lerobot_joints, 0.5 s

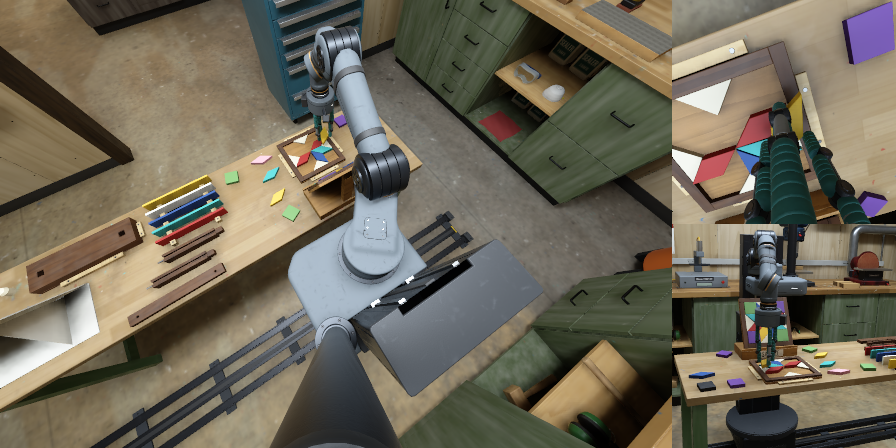R joints 39 -27 65 70 -14 53 -51, 638 -195 65, 0 0 -100, 42 -91 0, 45. Torso joints 811. Base. Camera -12 139 839, 31 -19 -93, -52 -85 0
{"j1.pos": 38.6, "j2.pos": -26.6, "j3.pos": 64.9, "j4.pos": 69.7, "j5.pos": -14.1, "j6.pos": 53.0, "j7.pos": -50.5, "grip.pos": 35, "t1.pos": 811.2, "forward.pos": 0.0, "left.pos": 0.0, "turn_left.pos": 0.0}

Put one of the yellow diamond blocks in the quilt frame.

{"j1.pos": 32.3, "j2.pos": -26.3, "j3.pos": 69.0, "j4.pos": 62.9, "j5.pos": -14.4, "j6.pos": 56.1, "j7.pos": -59.3, "grip.pos": 30, "t1.pos": 811.3, "forward.pos": 0.0, "left.pos": 0.0, "turn_left.pos": 0.0}
